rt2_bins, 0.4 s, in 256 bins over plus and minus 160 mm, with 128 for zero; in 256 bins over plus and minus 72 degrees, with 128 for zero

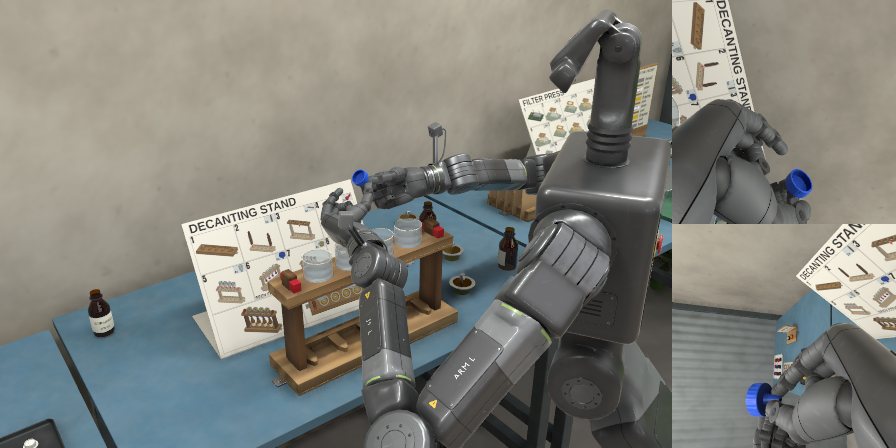R 429 -38 376, 17 94 31, 92 -4 -40, 0, tips 16 37 124, 17 55 126, 6 45 63, -10 43 56, -22 42 51. L 423 38 390, 13 -93 36, -95 -1 31, 31, tips 15 -15 124, 15 -78 125, 6 -44 74, -10 -40 66, -21 -39 60. Base. Camera -87 1074 910, 42 -79 -45, -89 -45 -4

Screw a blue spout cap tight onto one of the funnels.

0 127 146 143 142 125 126 255 128 128 128 128 128 128 128 128 128 128 128 128 128 128 128 131 128 132 114 134 133 174 128 128 128 128 128 128 128 128 128 128 128 128 128 128 128 128 128 128
